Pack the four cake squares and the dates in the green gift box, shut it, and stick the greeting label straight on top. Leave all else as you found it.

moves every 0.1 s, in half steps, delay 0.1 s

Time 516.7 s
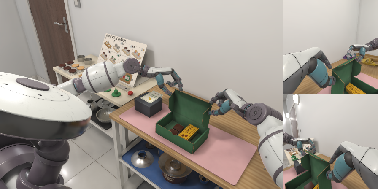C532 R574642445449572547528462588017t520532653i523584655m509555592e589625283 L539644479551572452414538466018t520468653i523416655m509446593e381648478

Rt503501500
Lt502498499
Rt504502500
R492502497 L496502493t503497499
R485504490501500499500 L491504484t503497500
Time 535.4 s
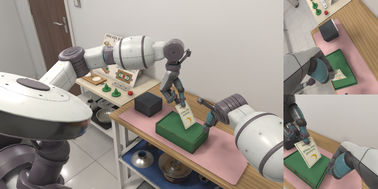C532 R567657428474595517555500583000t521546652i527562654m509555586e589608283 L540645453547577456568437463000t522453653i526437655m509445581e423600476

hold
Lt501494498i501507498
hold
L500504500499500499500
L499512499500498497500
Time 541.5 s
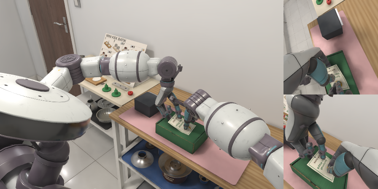C532 R550667444483598512555500583000t522547653i525563654m509554589e588610309 L536665455551577461570437467009t521460653i523418653m509445588e417610479

L500498506518498519500i500501501m500500503
L501500504523500525500i500502501e552458482
L500500503526500528500i500502501m500500502e559438475
L500500503524500526500i500502501m500501502e556432472
L495500507519500521500i500501501e541444476
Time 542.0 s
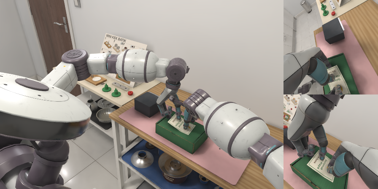C532 R550667445483598512555500583000t522548653i525563654m509554590e588610309 L535665456535590476580458458006t521460653i523422654m509445592e429598474

L492500512514500515500i500501500e525458483
L491500511507500507500i500502500e509466489
L493500510503500503500i500502500e500476494
L493498510
Ri501500500 L495500507
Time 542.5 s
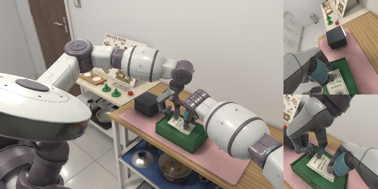C532 R550667445483598512555500583000t522548653i525563654m509554590e588610309 L532665459527595484584468455005t521460653i523423655m509446593e431590472

Rt499503499i500501500
hold
hold
Rm500500499
Rt499504499i500499500
L503504503
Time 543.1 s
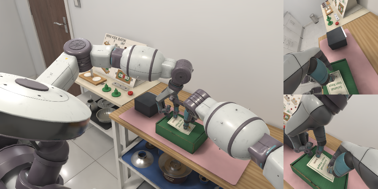C532 R550667445483598512555500583000t522548653i526563655m509554590e588610309 L531664460527595484584468455005t521460653i524424655m509446593e430590472

hold
Rt500506499i501496499m500500498 L504504502
Rm500500496
hold
Rt500504499i500496499 L500502503t500502500i500498500
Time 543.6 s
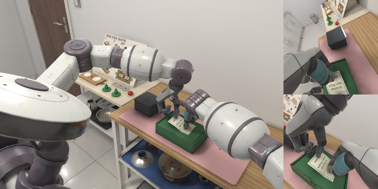C532 R550667444483598512555500583000t522549653i526565655m509555586e588610309 L532665460527595484584468455005t521460653i524424655m509446593e431590472

L493496510t500505500i499495500
Rm500500501 L482488519497502497500t500509500i499492500
L466476534495506494500t500510500i499490500
L450464546493510493500t500511500i499489500e424490518
Rm500500501 L439454551490518490500t500509500i499491500e403486519
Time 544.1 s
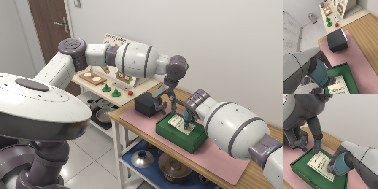C532 R550667444483598512555500583000t522549653i525564655m509554586e588610308 L525660466530593480581464453022t521471653i522412655m509446593e420589475

L431448553489526488500
L427444554489530488500
Rt499503499i500497499 L430446551488530490500
L446456542490524493500
Ri501498499 L464472528493516495500e449500501
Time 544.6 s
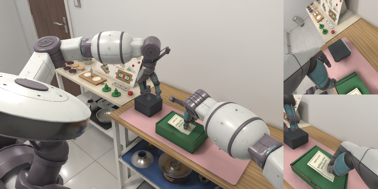C532 R550667445483598512555500583000t521549653i525564655m509554587e588610308 L507645477532587463563451440030t521477653i522407655m509446593e394589478

Rt500502499i501499500m500500501 L484488515497508497500e472496499
Rt500501499i500501500m500500502
Ri500500499m500500502
Rt499504499i500497499m500500499 L501502501
Rm500500498
Ri500498499m500500497
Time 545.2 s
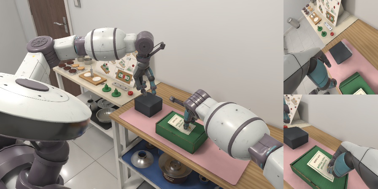C532 R550667445483598512555500583000t522548653i526563655m509554589e588610309 L505643479532586461560450438030t521477653i522407655m509446593e390589478

hold
Rm499500500
Rm500500501
Rt499504499i500499500
Rt499503499m500500501
Ri500499500
Rt500505499i501496499m500500499
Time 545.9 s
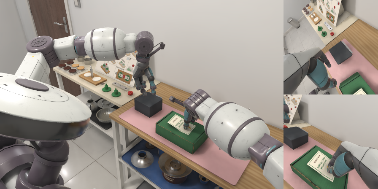C532 R550667444483598512555500583000t522548653i525565655m509554587e588610309 L504643479532586461560450438030t521477653i522407655m509446593e390589478

Rm500500498 L506504497499500501500t500495500i500504500
Rm500500497 L512510486t500492500i500507500
L521516472498502504500t500489500i501510500
Rm500500498 L530524456500502508500t500489500i501511500
Rt500505499i500495499 L539528445500502511500t500491500i501506500e557494497
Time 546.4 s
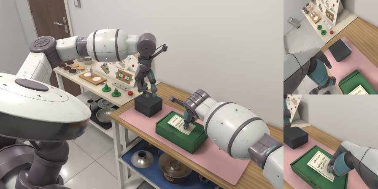C532 R550667444483598511555500583000t522549653i526565655m509554584e588610308 L508646473529587460561451438014t521466653i523417655m509446593e396589478

L540530441497502511500t500497500i501506500e563492494
L540530441497502511500i500502500
L539530442498502510500t500494498i501509498m500500499
L539530442498502510500t500499500i500502500m499500500
L538530443498502510500t500499500i500502500
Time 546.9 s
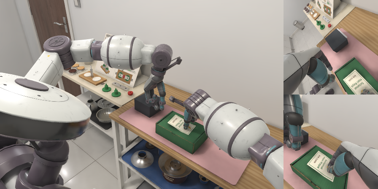C532 R550667444483598512555500583000t522549653i525565655m509554583e588610308 L517653457520589459565457438003t521459652i524426654m509446593e412589476

L536532450497502508500t501491498i501509498m500500498e556504489
L531534463497502506500t500500501i500499500m501500500
L525536474t500502501m500500501
L519536485
L514532492500500500500
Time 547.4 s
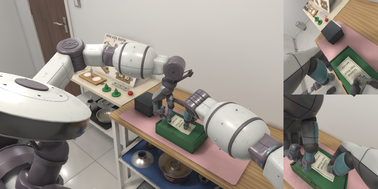C532 R550667444483598512555500583000t522549653i525565655m509554583e588610308 L524661447515589457566459437003t521459653i524425655m508446593e423591474

L510524496
L507516499
L504508502
hold
hold
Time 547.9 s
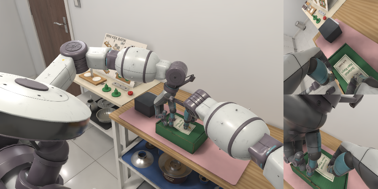C532 R550667444483598512555500583000t522549653i525565655m509554583e588610308 L526665446515589458566459437004t521460653i524425655m508446593e425593474

L504502502
L507502502
L510502502
L513502505
L514502506
L514502506
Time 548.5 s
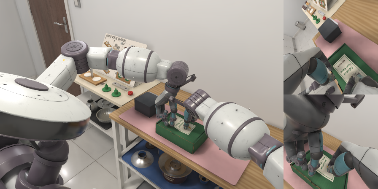C532 R550667444483598512555500583000t522549653i525565655m509554583e588610308 L527665447515589457566459437004t521460653i524425655m508446593e427593474

L511502506
L508504509
L507504507
L505502506
hold
